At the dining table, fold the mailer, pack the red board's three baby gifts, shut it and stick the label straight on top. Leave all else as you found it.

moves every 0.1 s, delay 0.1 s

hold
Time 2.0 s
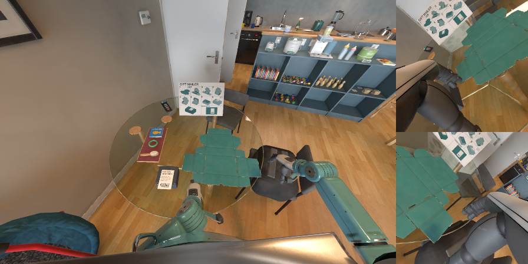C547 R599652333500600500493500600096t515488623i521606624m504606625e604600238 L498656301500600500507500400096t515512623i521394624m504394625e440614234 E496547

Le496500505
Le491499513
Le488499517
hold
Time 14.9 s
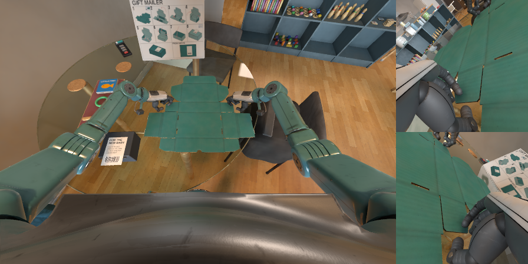C562 R550642368489599508420486558012t517528606i517567608m506544575e583591283 L458642369511599508418514445012t517472606i517433608m506457574e416588286 E500562

R500506500
hold
Rt500498502 Lt500501502
hold
R497503501 L503503501
R494501501 L506501501t500501502
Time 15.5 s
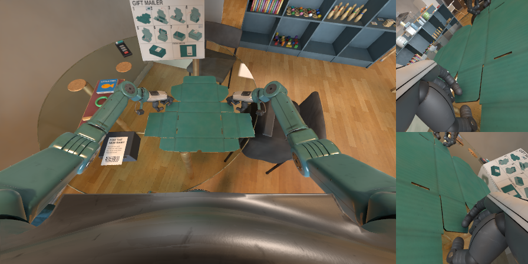C562 R550642368489599508420486558013t517527606i517567608m506544575e583591283 L458642369511599508418514444012t517472606i517433608m506457574e416588286 E500562

R492501501 L509501501
R491501500t501499502 L509501500t501501502
R493502500 L507501500
R495502500 L505501500
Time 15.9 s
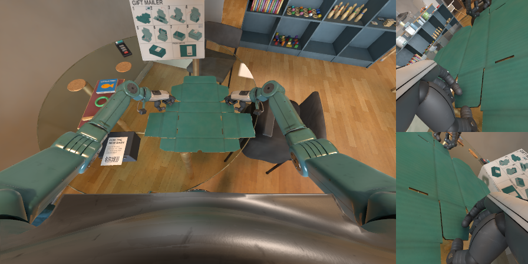C562 R547641368489599508420486558014t517526607i517567608m506544575e582592283 L461642369511599508418514445013t516473607i517433608m506457574e417588287 E500562

R496499500 L504499500
R496495499t502501500 L504495500
R496491499 L504491500
R496487500t502503498 L505486500t503498498
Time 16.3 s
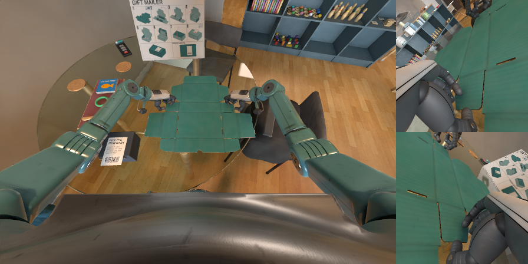C562 R547639368489599508420486558016t516524609i517567608m506544575e583592282 L461640369511599508418513445015t516475609i517433608m506457574e416588286 E500562

R494485500 L506484500t503497498
R491483500t503504497 L509483500t503497497
R489484500t503505498 L511483500t503496498
R487485500t503505498 L513484500t503496498
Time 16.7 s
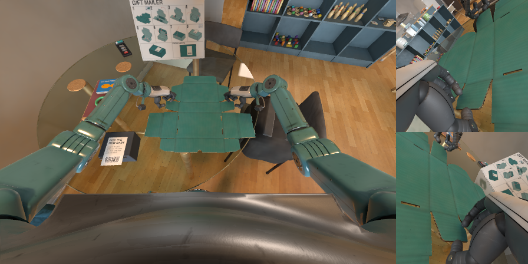C562 R545633368489599508419486558015t516525607i517567608m506544575e583591283 L464633369511599508418514445015t517475607i517433608m506457574e415587287 E500562

R485487500t503505498 L515487500t503496498
R484491501500500501500 L515492500500500499500t503496499
R489508503501500502500t502505499 L510508502501500498500t502496499
R494522504502500503500 L506522504502500497500
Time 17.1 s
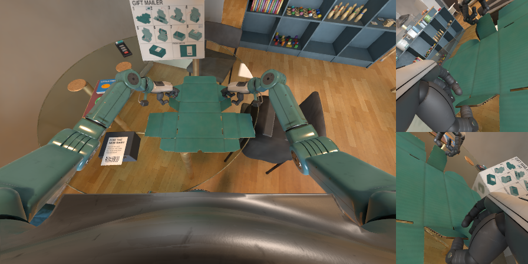C562 R541629370488599510420485558012t518528603i517567608m506544575e582591285 L467629370512599509418515445012t518472604i517433608m506457574e416586289 E500562

R490518503t501503502 L511518504t501497502
R480508502499500501500t501501505 L522507503t501499505
R472503502t502500508 L529502502t502501508
R471505502499500500500t501498509 L529505501t501502509
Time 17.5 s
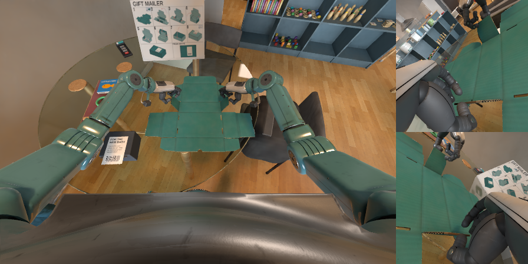C562 R535627371486598511420482557008t519532599i517567608m506544575e580591286 L473627372515598510418518445008t518468600i517433608m506457574e419587290 E500562

R471509502t499496510 L528509501t500504510
R473503503t499496505 L527508501t499505507
R475504499t499498502e489499503 L526505499t499503502
R475507500t499498501e492497504 L525508499t499503501
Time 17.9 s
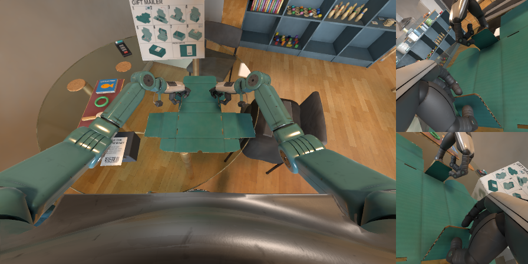C562 R524630370486599510420483558013t518527609i517567608m506543574e574591286 L484630370514599509418517445013t518473610i517433608m506457574e426588290 E500562

R478513501e491498503 L522512500
R481517500t500500499 L519516500t500500499
R485520499t500501498 L515520500t500498498
R489521499t500502497 L511521500t500498497
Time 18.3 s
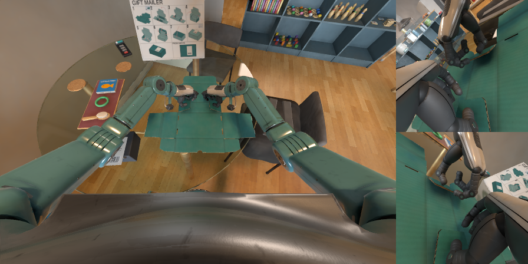C562 R516636370486599510420483557014t517526609i517567608m506543574e569591287 L492636370514599510418517445014t517475609i517433608m506457574e432588291 E500562

R494514500 L506514500t500498498
R497505500t500501498
L502504499
Rt501501500 Lt501499500
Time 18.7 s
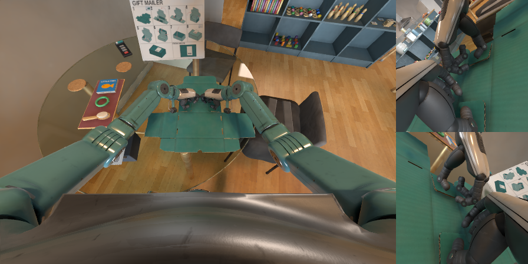C562 R515639370486598510420482558012t517527605i517566608m506543574e568592287 L493639371514598510419517445013t517473606i517434607m506457574e434589291 E500562

hold
Rt501500501 Lt501499501
Ri500501500 Li500498500
Rt501499502
hold
R498501500i500502500 L503501500i500498501
R498489500 L503489500
R500474498t502498502 L501474498t501501502
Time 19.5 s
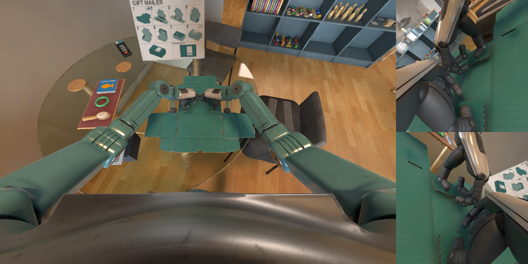C562 R515639370486598510420482558012t517528606i517566607m506543574e568592287 L493639370514599510419517445012t517472606i517434608m506457574e434589291 E500562

R508463488500498499500t501499501e522498497 L492463488500502501500
R520463477499496498500 L480463477499504502500t500501500
R531470471498494497500t499500499 L468470472498506502500t500500499i500500499
R537477470498492498500i500499500 L462477471498508502500i500501499
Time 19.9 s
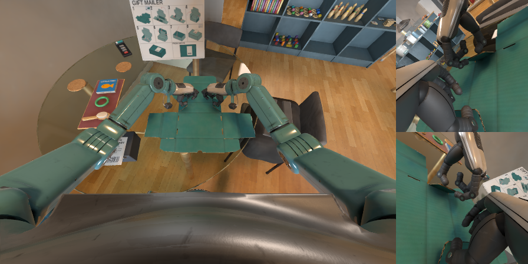C562 R520625364487599509418484555014t518527607i517568608m506543574e580592284 L488625364513599509416516447013t518473607i517432608m506457575e422589288 E500562

R543487471499491499500 L457487472499509501500
R547494473499490500500 L453494473499510500500i500501500
R549500475499489500500 L451500475499511500500
R549504478499489500500 L450504478499511500500
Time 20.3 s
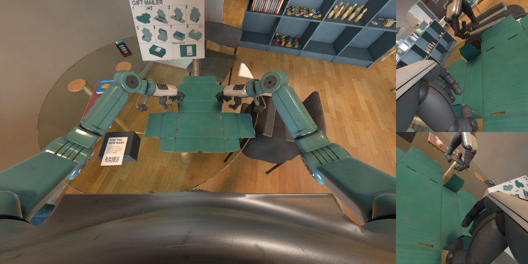C562 R538620352487599507411486544014t517527606i517567608m506543574e595591275 L470620353513599506410514459013t518473606i517433607m506457574e406588279 E500562

R550510486499492500500 L450511486499508500500
R550517495499496500500 L450517496500504500500
R546527503 L454526504
R539533507500499499500t500501500 L462533508499501501500
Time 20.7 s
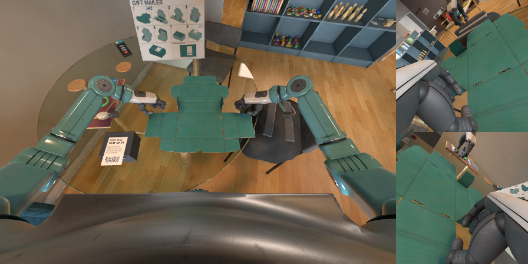C562 R559626347486599505408485536014t517527606i517567608m506543574e603588270 L449626348514599505407515467013t518473606i517433607m506457574e397586273 E500562

R526532506 L474532507
R515526504 L485525504
R507514501 L492515501
hold
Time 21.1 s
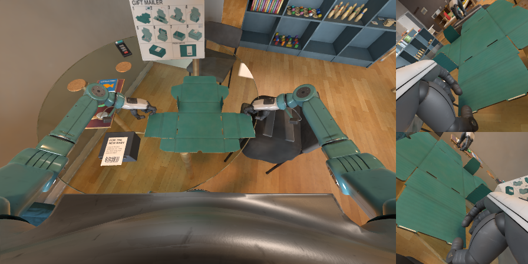C562 R569638349487599505407486535013t517527606i517567608m506543574e602589271 L439638351513599504406514468013t518473606i517433607m506457574e399587274 E500562

hold
R500501500
R500501499 L500500499
R501501492 L501501492
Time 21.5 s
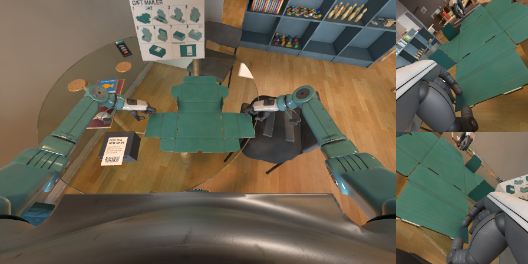C562 R569638349487599505407486535013t517527606i517567608m506543574e602589271 L439638351513599504406514468013t518473606i517433607m506457574e399587274 E500562

R501502487 L502503486
R500508489 L502508488
R498512496 L502512496
R497510500 L503509500
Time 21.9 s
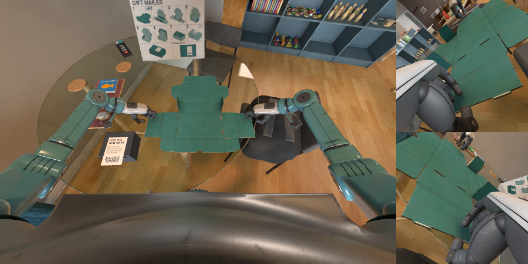C562 R569641345487599505407486535013t517527606i517567608m506543574e603590268 L439641346513599504406514468013t518473606i517433607m506457574e398588271 E500562

R496504500 L504503500
R494500500 L506501499
R492500500 L508501500
R494501500 L507501501
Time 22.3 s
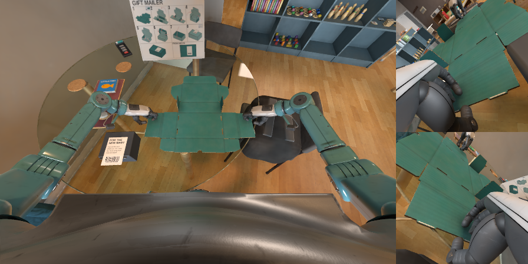C562 R567642345487599505407486535013t517528606i517567608m506543574e602591268 L441642346513599504406513468012t518473606i517433607m506457574e399589271 E500562

R496501500 L505501500t500500501
R496498500 L505498500
R496495500 L504495500500500499500
R496491500 L504491500t500498499
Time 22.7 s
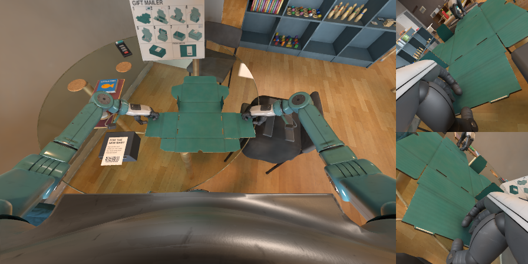C562 R566641345488599505407487535015t516525607i517567608m506543574e602591267 L442641346512599504406513468015t517475608i517433607m506457574e399589271 E500562

R496487500 L505487500t501497498
R494485500t502503498 L507484500t501496497
R492484500 L508483500t502495497
R489484500t502504498 L511484500
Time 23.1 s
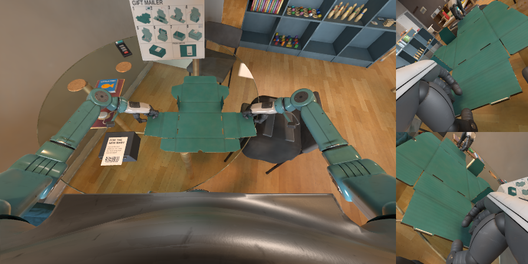C562 R565636345488599505407487535015t516525608i517567608m506543574e604589267 L443636346513599505406514468015t516476608i517433607m506457574e397588271 E500562

R487485500t502505498 L513486500t502494497
R485487500 L515487500
R484489500 L517489500t502494498
R482492500t503505498 L518491500
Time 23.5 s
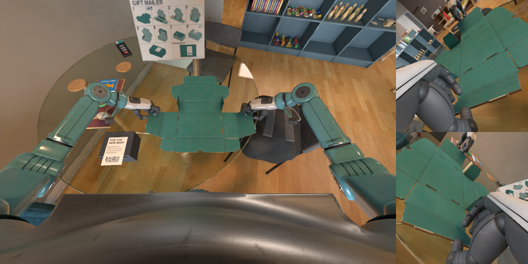C562 R562630345488599505407487535015t516525606i517567608m506543574e604589268 L446630347513599505406513468014t516474605i517433607m506457574e397587272 E500562

R482494500t503505499 L518494500t502495500
R481496500t502505499 L518496500
R482498500t502503501 L518498500
R482500500t501502502 L518500500t501499502
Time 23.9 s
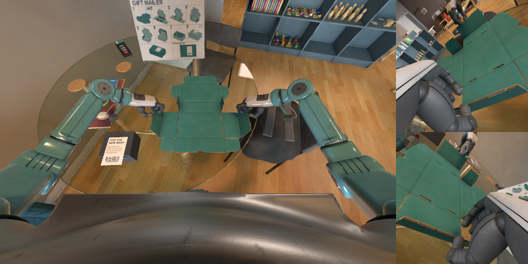C562 R554626345487599505407486535010t518530603i517567608m506543574e602590270 L454626346513599504406514468009t518469603i517433607m506457574e399587274 E500562

R483500500t501500503 L517500500t500501502
R489493500t500498503 L511493500t500502503
R493486497500501501500t500497503 L506485502t500504503
R485485483502506504500t499497502 L508484508501503502500t500503502
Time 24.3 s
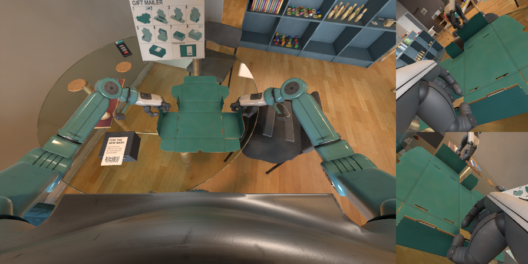C562 R549623345487599505407486535010t519530606i517567608m506543574e601590271 L460623346513599504406514468009t518470606i517433607m506457574e401587275 E500562

R472490466505512507500t499498500 L514488514502506504500t499503501
R466494458506515509500t499498500 L518492517502507504500
R464495457506516509500e492522447 L518494518502507504500
R463497457507515510500e482524443 L518497519503508505500
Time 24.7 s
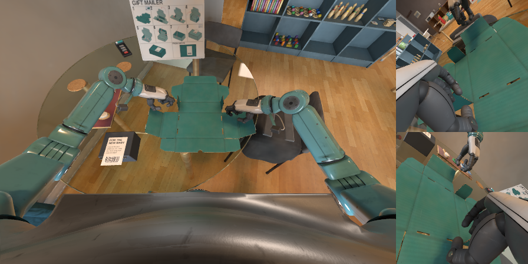C562 R537619332479597514417475549013t518528607i517567608m506543574e601597252 L465619352509599506404510476013t517473607i517433607m506457574e407584285 E500562

R463500457507515510500e472522437 L518499519503508505500
R464503457507516510500e463518430 L518501518502508505500
R465505459507515510500e456511426 L517502518502507505500t500500499
R472505466506512508500 L514504515502506504500
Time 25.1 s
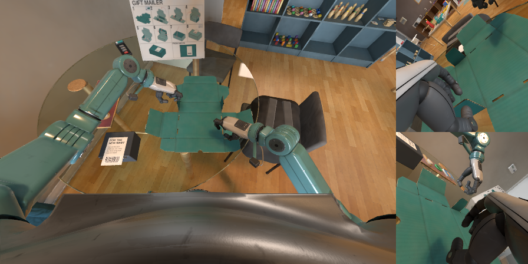C562 R521619314471591530435458563013t518527607i517567608m506543574e586605224 L473619360502600508401503488013t517473607i517433607m506457574e418580295 E500562

R480503476505509506500 L510502511502504503500
R489502487503505503500 L506501505
L502501502501501501500
L500501500
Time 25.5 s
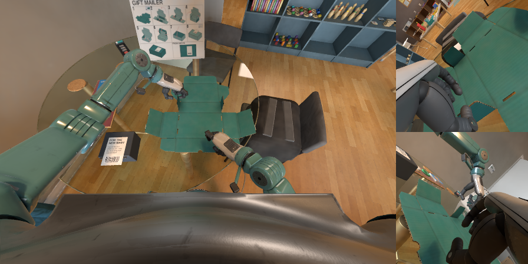C562 R514620306468586539446450567013t518527607i517567608m506543574e577604210 L476619364499599510400500492012t517473606i517433607m506457574e422578298 E500562

L500500500
hold
hold
Rt500499501i500501502
Rt500494509i498508511
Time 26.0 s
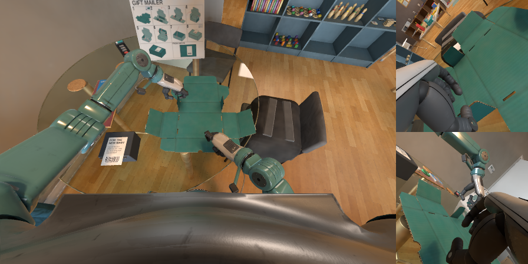C562 R514620306468587539445450567013t518527607i517567608m506543574e577604211 L476620364499599511400500493012t517473606i517433607m506457574e422578297 E500562

Rt500482516i497523517
Rt499469515i498531513
Rt500470507i500524504
Rt498480500
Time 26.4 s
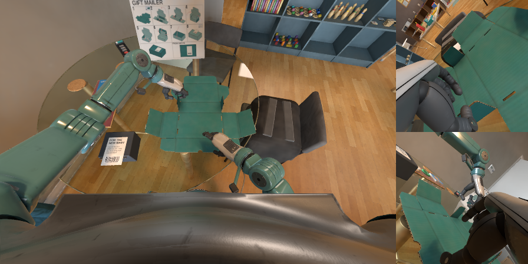C562 R514620306468587539445450567060t517497625i514600625m506543574e577604211 L476620364499599510400500493012t517473606i517433607m506457574e422578297 E500562

Rt498491498i501505498
hold
hold
hold
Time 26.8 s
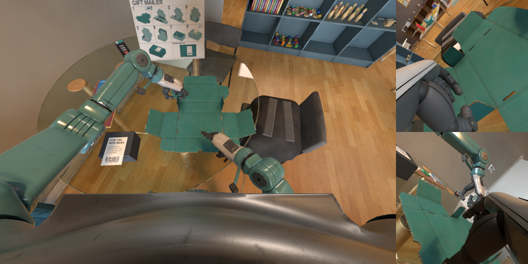C562 R514620306468587539445450567069t515488623i515601625m506543574e577604211 L476620364499599510400500493012t517473606i517433607m506457574e422578297 E500562

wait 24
R497501496508500506500t500511501i500496500 L501514500
R496502492514500511500t500516501i500490500 L501526500
R499509490510500509500t500515501i500491500 L501526499
R500514491504500504500t500513500i500494498 L500517500t500498500i500503500
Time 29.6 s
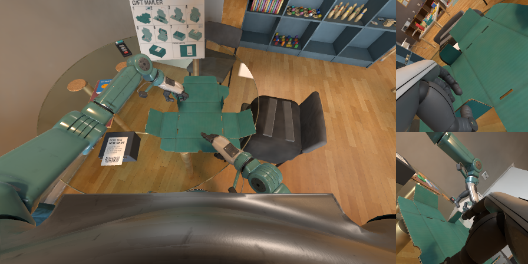C562 R512621304460578548451437560052t516501624i515592627m506543575e584600207 L477626364499599510400500493012t517473606i517433607m506457574e423580296 E500562

R500511495t500507500i500493499 L499509500t500495500i500505500
Rt500505500i500496500 L500503500
Rt500501500i500499500 Li501505500
R500500500t500506500i500495500m500500499 Li501505500
